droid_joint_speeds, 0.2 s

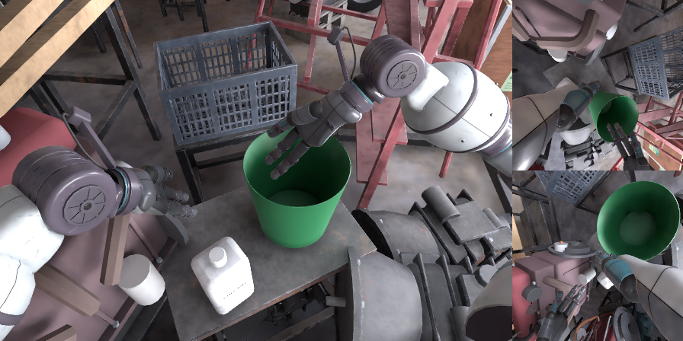R joints 45 60 -5 133 99 -78 137, 533 -170 492, 10 99 -11, 32 -13 -94, 35, tips 72 128 92, 38 177 120, 6 189 126. L joints 117 48 -87 124 102 -54 148, 565 -64 493, -12 -96 -27, -33 -22 92, 35, tips 72 -128 92, 38 -177 120, 6 -189 126. Torso joints 501. Camera 217 84 946, 51 -36 -78, -63 -77 -6

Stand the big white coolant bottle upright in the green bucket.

[0.00, -0.22, -0.40, 0.11, -0.31, 0.08, -0.04, 0.71, 0.000, 0.000, 0.000, 0.000, 0.000, 0.000, 0.000, 0.000, 0.000, -0.13, 0.43, -0.18, 0.30, -0.23, 0.15, 0.05, 0.71, 0.000, 0.000, 0.000, 0.000, 0.000, 0.000, 0.000, 0.000, 0.000, 0.002]
